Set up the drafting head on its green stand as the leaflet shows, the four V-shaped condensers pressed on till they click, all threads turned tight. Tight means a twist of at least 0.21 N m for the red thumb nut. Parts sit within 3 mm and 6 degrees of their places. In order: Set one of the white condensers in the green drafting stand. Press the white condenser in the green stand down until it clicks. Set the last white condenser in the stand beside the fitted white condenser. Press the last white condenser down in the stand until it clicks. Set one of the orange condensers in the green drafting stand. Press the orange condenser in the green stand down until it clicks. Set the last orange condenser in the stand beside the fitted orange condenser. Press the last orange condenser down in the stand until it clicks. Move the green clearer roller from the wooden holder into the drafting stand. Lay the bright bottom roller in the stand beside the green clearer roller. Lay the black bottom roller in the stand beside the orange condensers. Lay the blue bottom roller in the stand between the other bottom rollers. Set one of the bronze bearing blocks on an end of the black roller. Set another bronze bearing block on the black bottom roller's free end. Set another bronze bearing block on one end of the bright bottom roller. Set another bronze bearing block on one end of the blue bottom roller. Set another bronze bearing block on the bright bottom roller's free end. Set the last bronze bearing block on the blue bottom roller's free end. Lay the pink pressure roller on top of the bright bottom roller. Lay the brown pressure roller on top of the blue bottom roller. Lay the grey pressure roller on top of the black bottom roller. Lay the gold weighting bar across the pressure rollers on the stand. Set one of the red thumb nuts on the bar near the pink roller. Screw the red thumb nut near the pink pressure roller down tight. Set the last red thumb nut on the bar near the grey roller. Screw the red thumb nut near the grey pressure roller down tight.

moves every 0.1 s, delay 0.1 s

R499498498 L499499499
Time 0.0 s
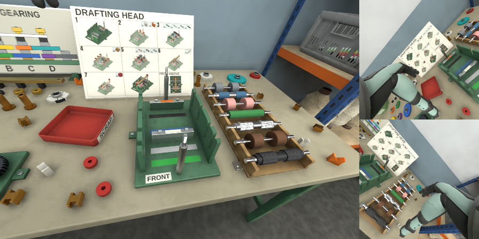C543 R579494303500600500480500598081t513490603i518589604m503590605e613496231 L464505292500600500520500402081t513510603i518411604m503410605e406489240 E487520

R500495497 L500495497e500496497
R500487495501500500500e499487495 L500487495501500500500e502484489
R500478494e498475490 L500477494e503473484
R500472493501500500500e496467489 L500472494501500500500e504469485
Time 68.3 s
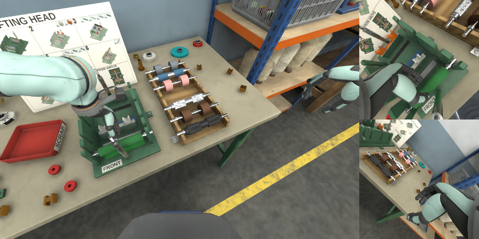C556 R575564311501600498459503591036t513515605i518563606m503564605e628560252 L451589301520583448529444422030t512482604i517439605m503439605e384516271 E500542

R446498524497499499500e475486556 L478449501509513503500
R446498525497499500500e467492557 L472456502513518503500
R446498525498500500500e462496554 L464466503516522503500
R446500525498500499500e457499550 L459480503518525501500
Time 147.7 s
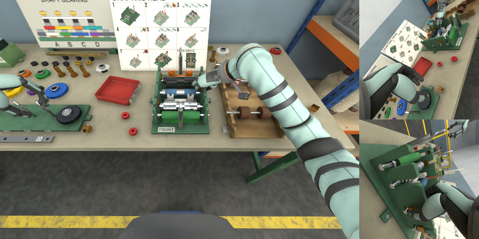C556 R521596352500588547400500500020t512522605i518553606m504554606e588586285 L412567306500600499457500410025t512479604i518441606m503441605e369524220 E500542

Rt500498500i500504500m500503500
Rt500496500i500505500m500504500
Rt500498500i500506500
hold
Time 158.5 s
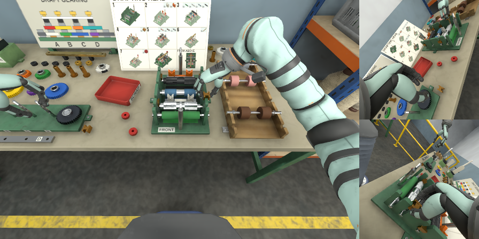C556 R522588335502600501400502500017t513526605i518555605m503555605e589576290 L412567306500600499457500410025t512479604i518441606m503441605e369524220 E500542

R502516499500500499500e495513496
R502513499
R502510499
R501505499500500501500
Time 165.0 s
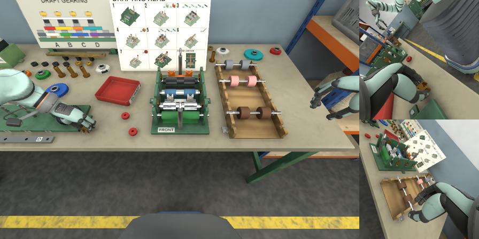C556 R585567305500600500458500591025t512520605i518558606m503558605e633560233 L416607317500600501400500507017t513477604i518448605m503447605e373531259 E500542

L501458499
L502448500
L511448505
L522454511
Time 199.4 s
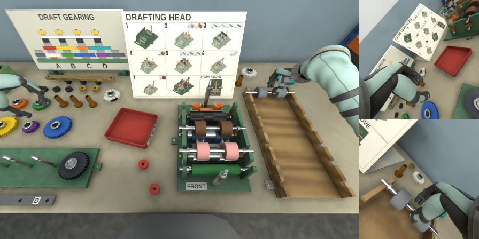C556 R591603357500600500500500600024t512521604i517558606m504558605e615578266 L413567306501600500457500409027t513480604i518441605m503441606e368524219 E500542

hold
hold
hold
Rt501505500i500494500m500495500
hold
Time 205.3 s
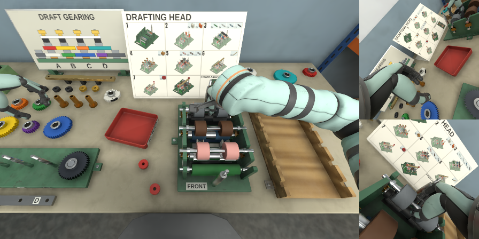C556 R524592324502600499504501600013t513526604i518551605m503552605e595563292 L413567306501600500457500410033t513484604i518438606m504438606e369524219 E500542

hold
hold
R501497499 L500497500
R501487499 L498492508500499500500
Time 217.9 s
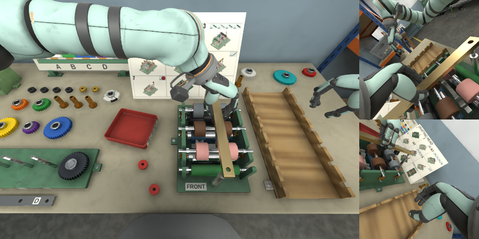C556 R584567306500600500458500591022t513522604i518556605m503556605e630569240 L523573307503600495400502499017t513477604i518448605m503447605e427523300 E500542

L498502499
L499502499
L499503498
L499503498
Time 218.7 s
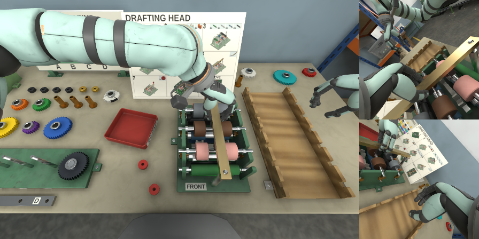C556 R584567306500600500458500591022t513522604i518556605m503556605e630569240 L523578307503600495400502499017t513477604i518448605m503447605e427526301 E500542

L499502498
L499502499
L499502499
L499502498
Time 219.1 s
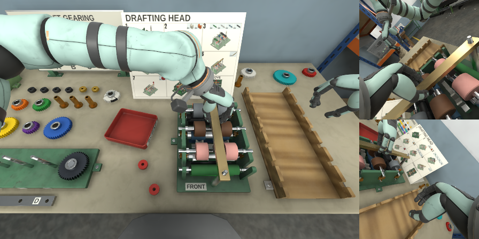C556 R584567306500600500458500591022t513522604i518556605m503556605e630569240 L523581307503600495400502499017t513477604i518448605m503447605e427528301 E500542

L499501498
hold
hold
L499499499t502483495i499510497m501505499
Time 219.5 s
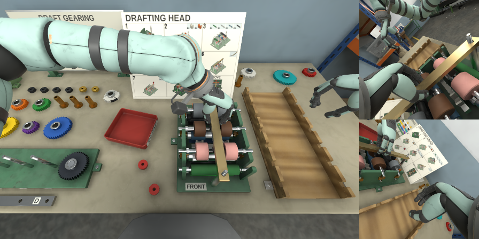C556 R584567306500600500458500591022t513522604i518556605m503556605e630569240 L523582307503600495400503499017t513477604i518447605m504447606e427528301 E500542

Lt501493499i499504499m500502500
Lt500501500i500499500m500499500
Lt500501500
Lt500502500i500498500m500498500
Lt500502500i500498500m500498500
Lt500504500i500495500m500495500
Lt500505500i500494500m500494500
Lt500503500
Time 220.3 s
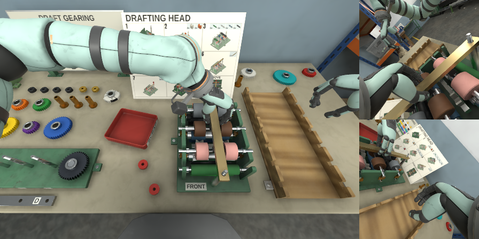C556 R584567306500600500458500591022t513522604i518556605m503556605e630569240 L523582307503600495400502499026t513481605i518443606m504442606e427528301 E500542

hold
hold
hold
L498497499
L496489499501496500500
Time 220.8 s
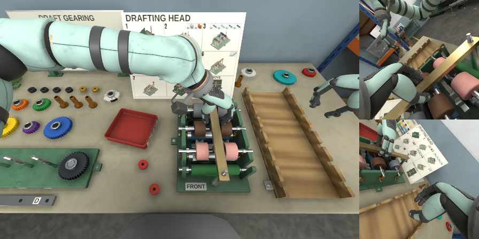C556 R584567306500600500458500591022t513522604i518556605m503556605e630569240 L523582307503600495400502499032t513483605i518439606m504439606e427528301 E500542

L493479500501491500500
L486472502500481500500
L480470503501471500500e485454480
L476475503501466501500
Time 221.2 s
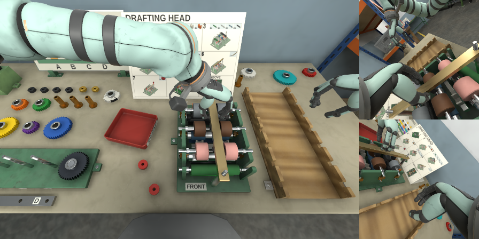C556 R584567306500600500458500591022t513522604i518556605m503556605e630569240 L519573308503600496403502477032t513483605i518439606m504438606e422514296 E500542

L476483503501464501500
L476491504500464501500
L476496505500464501500
L476498505500464502500
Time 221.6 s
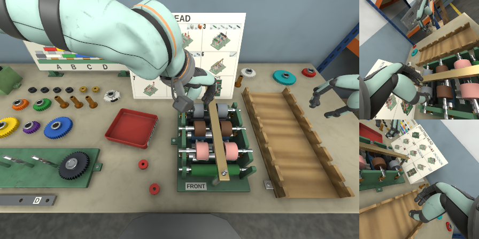C556 R584567306500600500458500591022t513522604i518556605m503556605e630569240 L509567311503600499428502430032t513483605i518439606m504438606e420499287 E500542

L476498504500464502500
L476498503500464502500
L476499503500465502500
L480499503500470502500
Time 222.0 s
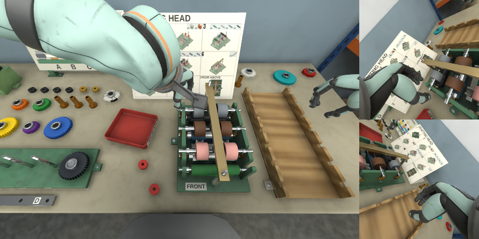C556 R584567306500600500458500591022t513522604i518556605m503556605e630569240 L498567313502600500475501403032t513483605i518439606m504438606e425490281 E500542

L485499502500478501500
L492499501500488501500
hold
L499499499500499501500
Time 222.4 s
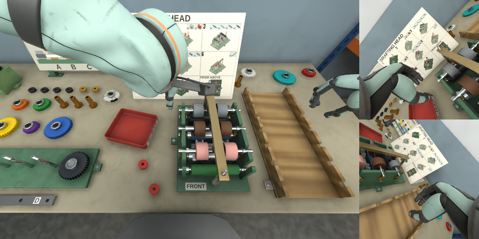C556 R584567306500600500458500591022t513522604i518556605m503556605e630569240 L493567314500600501502501400032t513483605i518439606m504438606e428487279 E500542

hold
hold
B494501500
B483505500
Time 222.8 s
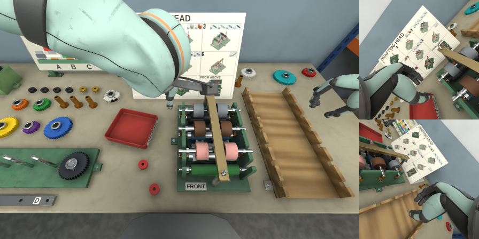C556 R584567306500600500458501591022t513522604i518556605m503556605e629569239 L493567314500600501502501400032t513483605i518439606m504438606e429486278 E500542

B469508500
B457511500
B448513500
B444515500
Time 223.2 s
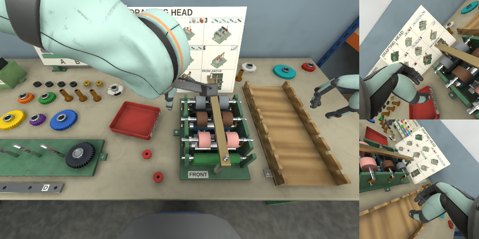C556 R584567305500600500458500591022t513522604i518556605m503556605e629568235 L493567313500600500502501400032t513483605i518439606m504438606e428486273 E500542

B444515500
B448514500
B456511500
B467509500
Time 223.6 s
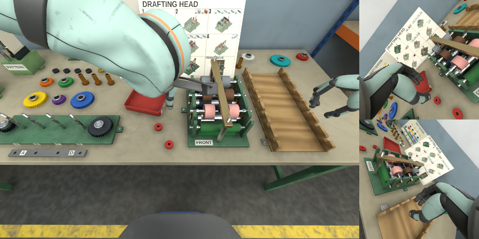C555 R585567306500600500458500591022t513522604i518556605m503556605e629569240 L493567314500600501502501400032t513483605i518439606m504438606e429487278 E500542

B480505500
hold
L500500503
hold
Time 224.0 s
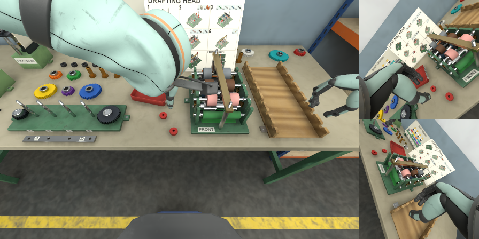C555 R585567307500600500458500591022t513522604i518556605m503556605e630569242 L493567315500600501502501400032t513483605i518439606m504438606e430487280 E500542

hold
hold
hold
hold
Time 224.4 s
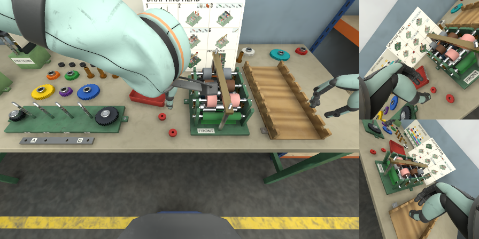C556 R584567306500600500458500591022t513522604i518556605m503556605e630569240 L493567314500600501502501400032t513483605i518439606m504438606e429486278 E500542

hold
hold
hold
L499503498t500503500i500497500m500497500
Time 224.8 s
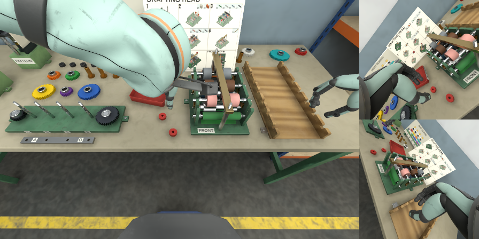C556 R584567306500600499458501591022t513522604i518556605m503556605e630569240 L493567314500600500502500400032t513483605i518439606m504438606e429486278 E500542

L499511499t500504500i500495500m500496500
L499529501
L499546502
L500552501
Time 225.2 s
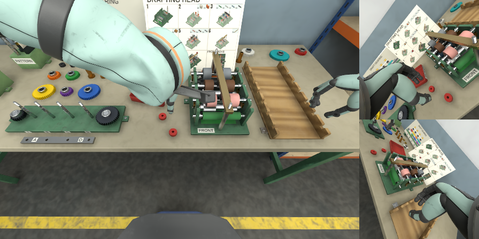C556 R584567306500600500458500591022t513522604i518556605m503556605e630569241 L493577315499600501503501400039t512487605i518434606m503435606e433492285 E500542

L499550500
L499539500500500499500
L499527499
L499513499
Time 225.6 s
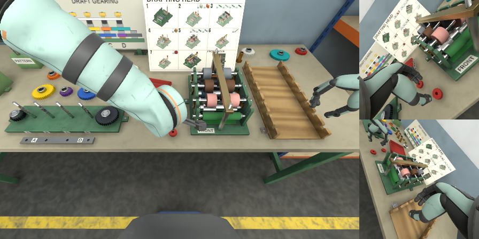C556 R584567306500600500458500591022t513522604i518556605m503556605e630569240 L493597315500600500502500400040t512487605i518434606m503435606e439503293 E500542

L499503499
hold
hold
L498511499
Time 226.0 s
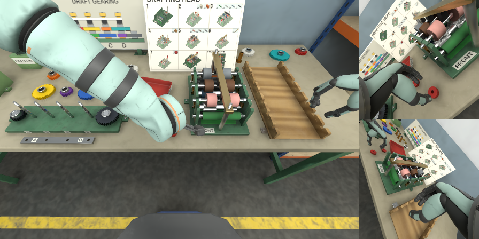C556 R584567306500600500458500591022t513522604i518556605m503556605e630569240 L493599315500600500502500400040t512487605i518434606m503435606e439504294 E500542

L498523498
L498526498500501500500
L499523498
L499513498
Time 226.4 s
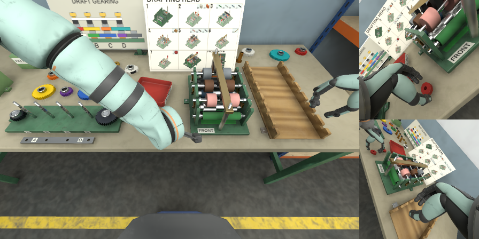C556 R584567306500600500458500591022t513522604i518556605m503556605e630569240 L493610314500600500502500400040t512487605i518434606m503435606e442513298 E500542

hold
hold
Lt500496500i499503500m500504500
Lt500494500i499506500m500506500
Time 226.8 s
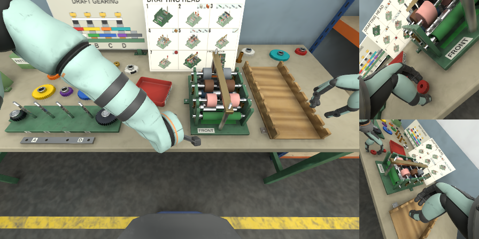C556 R584567306500600500458500591022t513522604i518556605m503556605e630569240 L493611314500600500502500400039t512486605i518435606m503435606e442514298 E500542

Lt500494500m500506500
Lt500495500i500506500m500506500
Lt500495500i500506500m500506500
Lt500496500i500506500m500506500
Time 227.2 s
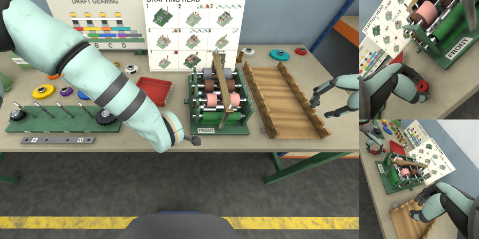C556 R584567306500600500458500591022t513522604i518556605m503556605e630569240 L493611314500600500502500400025t513480605i517442606m504443606e442514298 E500542

Lt500500499i500501500m500507500
Lt500497499i500503499m500502499
Lt501491498i500505498
Lt501487497i500507498m500501498
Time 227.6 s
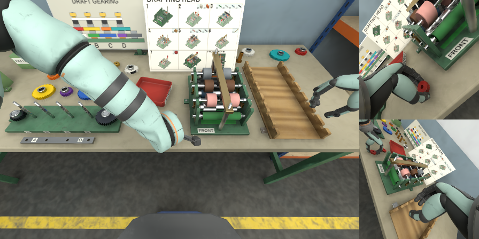C556 R584567306500600500458500591022t513522604i518556605m503556605e630569240 L493611315500600500502500400023t513480604i517444605m503446606e442514298 E500542

L499497499t501490498i500505499
L500485499m500503499
L501471499i500506499
L503457499
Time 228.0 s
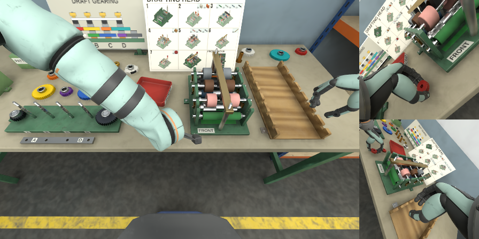C556 R584567306500600500458500591022t513522604i518556605m503556605e630569240 L493605315500600500502500400022t513479604i518443606m503445605e440509296 E500542

L505446499
L506441500t500490498i499507498
L509443500500501500500t501489498
L520448501499502500500i499508498m500504499
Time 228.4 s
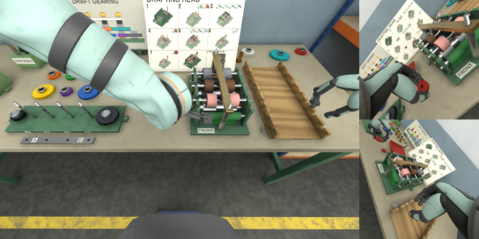C556 R584567306500600500458500591022t513522604i518556605m503556605e630569240 L496581315500600500501500400022t513479604i517444605m503445605e436494286 E500542

L533456503499503500500i500508498
L546471504500503500500
L553486504501504500500
L555496504501504500500
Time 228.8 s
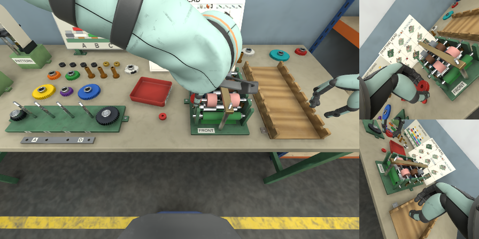C556 R584567306500600500458501591022t513522604i518556605m503556605e630569240 L516568317499600499496499400022t513479605i518444606m503446606e448490283 E500542

L553501504500504499500
L541505503500504499500
L526508502
L513506501501501499500
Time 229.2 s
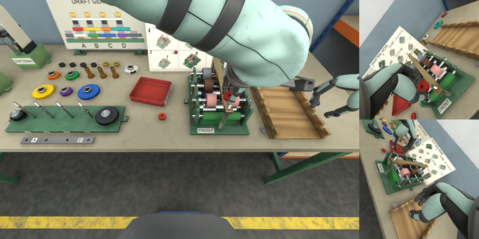C556 R584567306500600500458501591022t513522604i518556605m503556605e629569240 L534570318499600499491499400022t513479605i518444606m503446606e463497284 E500542

hold
hold
hold
hold
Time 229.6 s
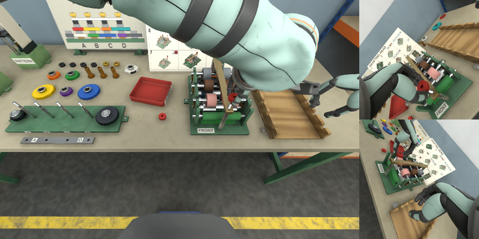C556 R584567306500600500458500591022t513522604i518556605m503556605e630569240 L535571319500600499491499400022t513479605i518444606m503446606e464497285 E500542

L498500498
L496501497
L497501497
L498501498
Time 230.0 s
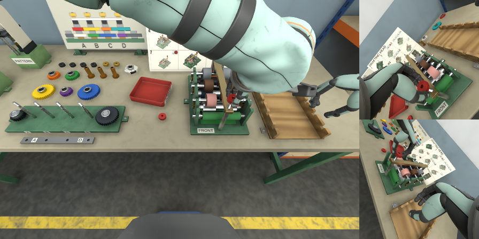C556 R584567306500600500458500591022t513522604i518556605m503556605e629569240 L535572318500600499491499400022t513479605i518444606m503446606e464497285 E500542

L499502499
L499503499
L499504499
L499505499
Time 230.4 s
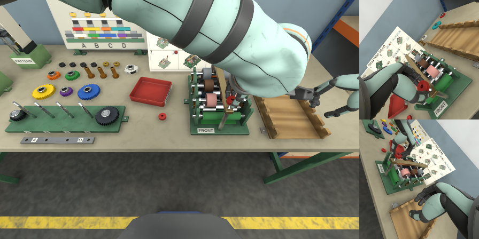C556 R584567306500600500458500591022t513522604i518556605m503556605e629569240 L534574318500600499491499400022t513479605i518444606m503446606e464498285 E500542

L499506499
L499506499500502500500
L499504499500508500500
L499501499500516500500
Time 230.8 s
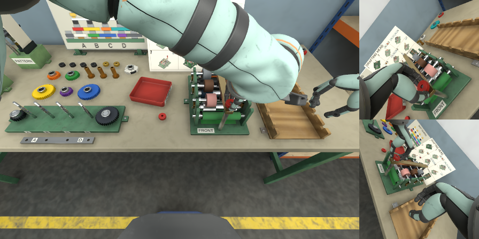C556 R584567306500600500458500591022t513522604i518556605m503556605e629569240 L534577318500600499486499401022t513479605i518444605m503446606e463500287 E500542

L499500499500530500500
L498500499500542500500e461522523
L498500499500547500500
L498500499500545500500t499489497
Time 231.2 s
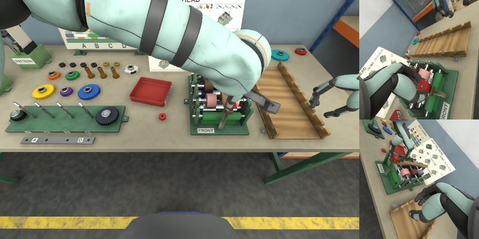C556 R584567306500600500458500591022t513522604i518556605m503556605e629569240 L535577318499600500435499424021t514479605i518443606m503446606e449508295 E500542

L498499499500528499500
L499500499500510499500
hold
hold
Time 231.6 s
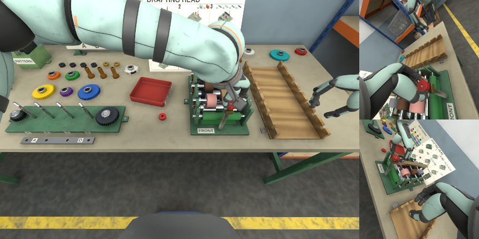C556 R584567306500600500458500591022t513522604i518556605m503556605e630569240 L535577318500600501418500443021t513479604i518443606m503446606e444514298 E500542

Lt499492498i499506498m501502499
L498499499t500497500i500502500m500501500
Lt500501500i500499500m500499500
Lt500501500i500499500m500499500
Lt500502500i500498500m500498500
Lt500503500i500498500m500498500
Lt500506500i500495500m500493500
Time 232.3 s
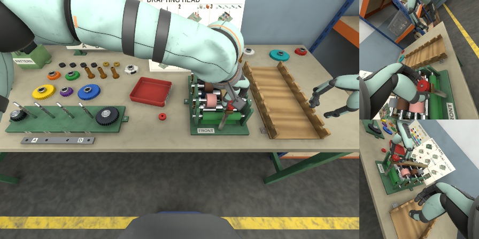C556 R584567306500600500458500591022t513522604i518556605m503556605e630569240 L535577318499600500418500443027t513481605i518440606m503443606e443514298 E500542

Lt500507500i500493500m500490500
hold
hold
hold
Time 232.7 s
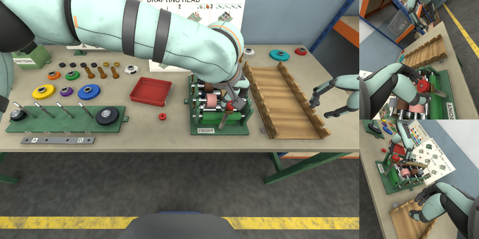C556 R584567306500600500458500591022t513522604i518556605m503556605e630569240 L535577318499600500418500443042t513488605i518434606m503433606e443514298 E500542

hold
L500499500
L505499503
L509498506
L506498508500498499500
L501498509501496499500t500498500
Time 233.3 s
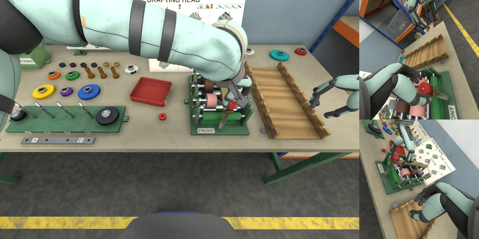C556 R584567306500600500458500591022t513522604i518556605m503556605e630569240 L537577320499600500418499443045t513491605i518434606m503433606e446515299 E500542

L500498510501496499500t499494500
L502499510500496500500t498491500
L505499509500495500500t499488499
L508498505501495500500t501487499
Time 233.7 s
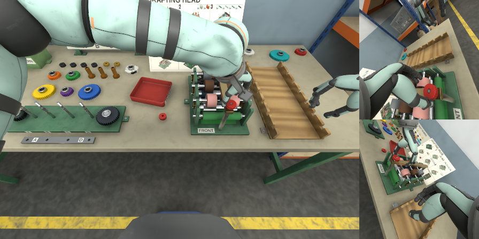C556 R584567306500600500458500591022t513522604i518556605m503556605e630569240 L538577325500600500422500438049t510495605i518434606m503433606e449516299 E500542

L509498501501495500500t503487499
L509498497500496499500t506490500
L507498493500496499500t507494500
L505498490500495500500t508498501
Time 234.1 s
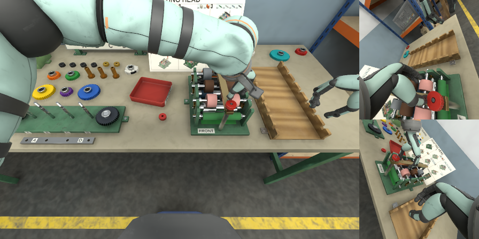C556 R584567306500600500458500591022t513522604i518556605m503556605e630569240 L542577326500600500426500433034t508480603i518434606m503433606e453515298 E500542

L502499489501495500500t508503501
L498499489501495500500t507507501
L494499490500495500500t505510502
L491500491500495499500t502513502
